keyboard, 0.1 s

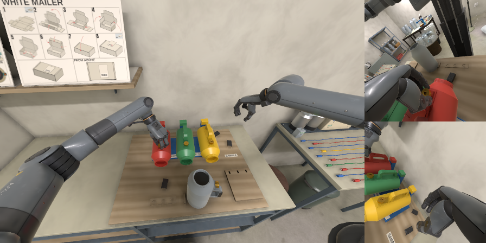R 298 387 484, 0 100 0, -50 0 87, 32, tips 17 23 124, 26 71 124, 6 71 125, -13 40 67. L -119 530 414, 0 100 0, -81 0 58, 16, tips 17 -31 123, 25 -63 124, 6 -64 124, -13 -40 61. Base. Head -5 41. Camera 723, 0 66 75, 100 0 0

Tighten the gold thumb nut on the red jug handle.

R> x1 L> r1 e2 x12 thumb 0 8 3 index 1 -4 1 middle 0 -4 2 ring 0 0 2
